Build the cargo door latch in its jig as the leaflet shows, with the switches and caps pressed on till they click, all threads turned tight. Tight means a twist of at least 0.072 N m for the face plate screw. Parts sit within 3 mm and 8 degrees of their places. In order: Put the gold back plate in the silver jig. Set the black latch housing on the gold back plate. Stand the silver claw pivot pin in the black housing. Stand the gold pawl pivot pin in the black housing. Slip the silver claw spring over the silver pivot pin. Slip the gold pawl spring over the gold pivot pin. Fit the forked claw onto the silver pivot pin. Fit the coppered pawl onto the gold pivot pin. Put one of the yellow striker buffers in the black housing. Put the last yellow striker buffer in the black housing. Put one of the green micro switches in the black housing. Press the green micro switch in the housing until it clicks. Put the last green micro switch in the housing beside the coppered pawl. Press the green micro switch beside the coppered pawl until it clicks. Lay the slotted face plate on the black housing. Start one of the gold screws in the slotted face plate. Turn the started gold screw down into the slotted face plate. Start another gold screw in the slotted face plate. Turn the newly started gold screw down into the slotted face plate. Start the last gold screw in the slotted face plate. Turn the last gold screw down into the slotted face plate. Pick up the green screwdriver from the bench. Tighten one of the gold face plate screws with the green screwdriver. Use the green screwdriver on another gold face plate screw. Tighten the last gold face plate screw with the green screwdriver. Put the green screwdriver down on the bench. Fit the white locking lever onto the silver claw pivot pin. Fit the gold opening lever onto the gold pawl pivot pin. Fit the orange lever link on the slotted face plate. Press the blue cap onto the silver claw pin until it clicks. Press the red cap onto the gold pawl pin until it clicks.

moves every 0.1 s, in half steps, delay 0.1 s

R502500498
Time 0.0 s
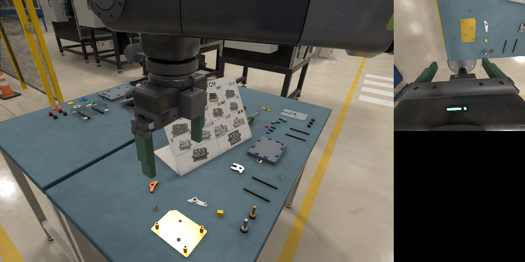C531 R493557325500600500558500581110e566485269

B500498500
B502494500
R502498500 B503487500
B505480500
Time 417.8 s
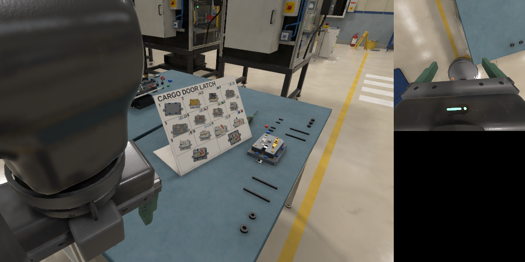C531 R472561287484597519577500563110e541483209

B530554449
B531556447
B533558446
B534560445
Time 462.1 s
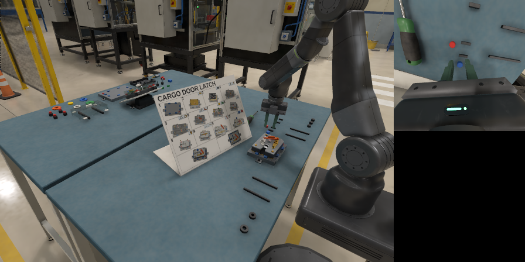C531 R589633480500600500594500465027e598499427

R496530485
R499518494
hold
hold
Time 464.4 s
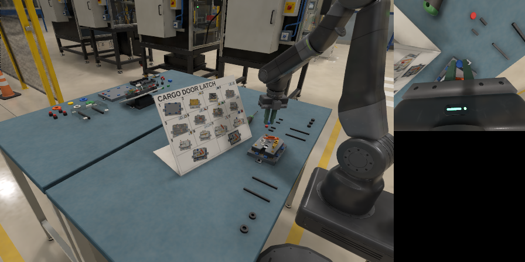C531 R581618465500600501598500519016e602490408

R461498433500420502500
R463498433500422502500
R465496436498424500500
R468496444498432500500
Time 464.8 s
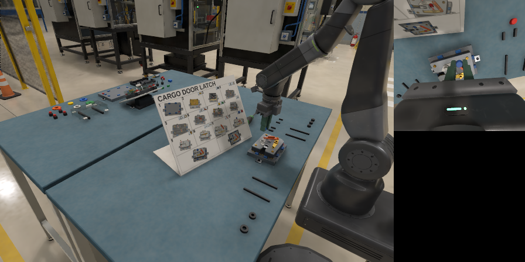C531 R573617450500600501570500572016e602488400

R473500453500442500500
R482508466500460502500
R490516479500478502500
R495512491500490500500
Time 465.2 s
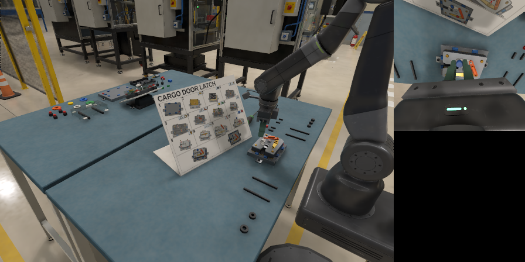C531 R568619441500600500537500593016e600487395

hold
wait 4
R502500500
hold
hold
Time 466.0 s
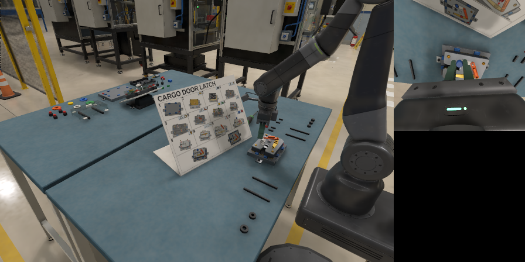C531 R567620441500600500536500593016e600487395

R500500500
hold
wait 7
R502500498
R506502497
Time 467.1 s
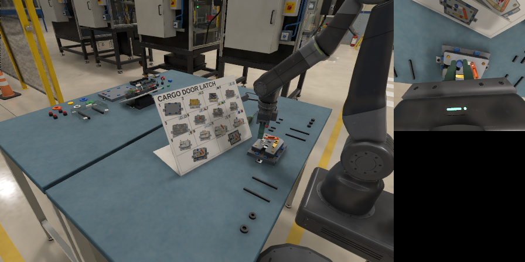C531 R567620441500600500536500593016e600487395

R508504497
R511504495
R511504495
R508504497
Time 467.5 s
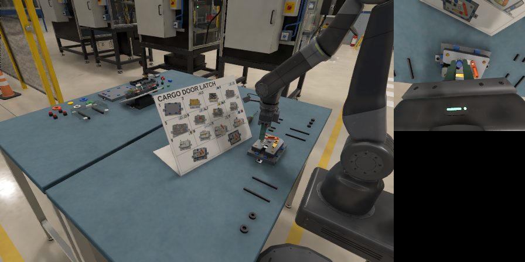C531 R569621440500600500536500593016e600487395

R506506497
R504508498
R502510498
R500510498
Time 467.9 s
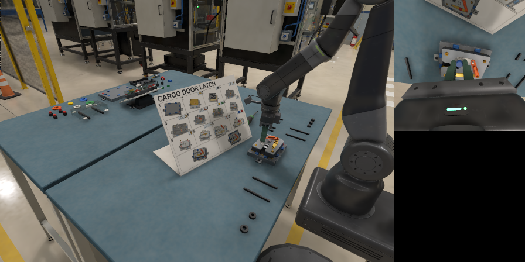C531 R570622440500600500536500593016e599487396

R500510498
R500510500
R500508500
hold
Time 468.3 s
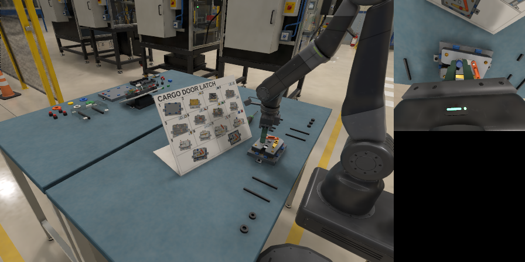C531 R570624440500600500536500593016e598488397

hold
R500500500
hold
hold
hold
R500500500500500500510
R500500500500500500505
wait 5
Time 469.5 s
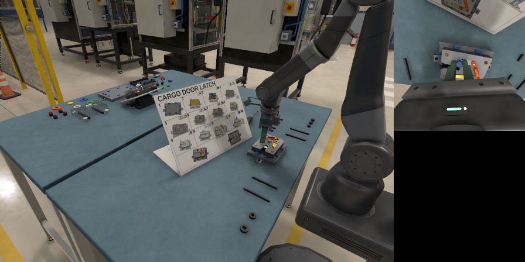C531 R570624440500600500536500593016e598488397

hold
hold
hold
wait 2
R502474502
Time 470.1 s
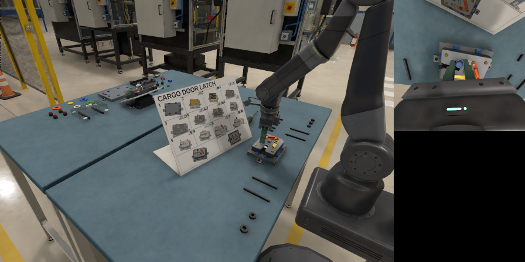C531 R570624440500600500536500593021e598488397

R505454511500502500500
R518460550500506500500
R528480594500512500503
R533494615500516500500
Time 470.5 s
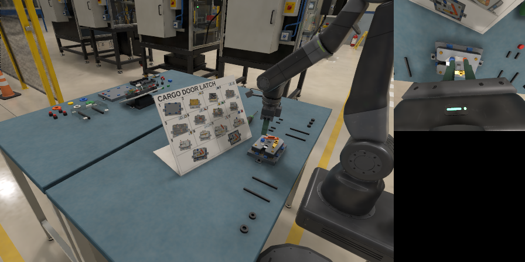C531 R573616451500600500540500592021e602487399

R535498619500516500504
R537500619500516500500
R537502619500516498500
R537502619502516498500
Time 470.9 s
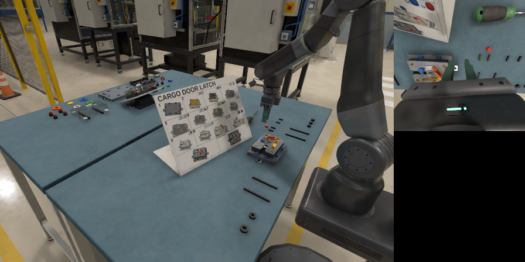C531 R581616477500600499551501586025e600492415

R535508613502514500500
R525536581502510500500
R515562546502508498500
R506560519
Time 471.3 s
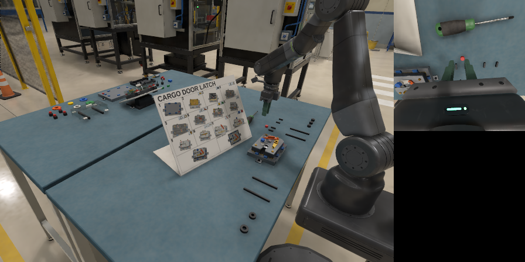C531 R586624496500600499558500581025e599501431

R502542502
R500520496
hold
hold
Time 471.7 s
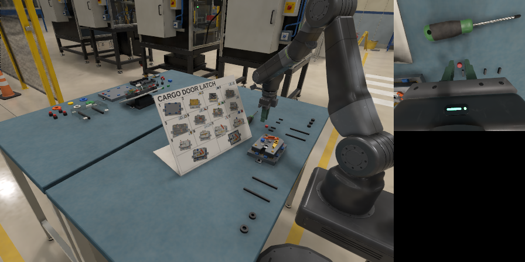C531 R587630496500600500559500581025e597503434

hold
hold
hold
R500498496
hold
R500498496
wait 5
R514512487
R527526477
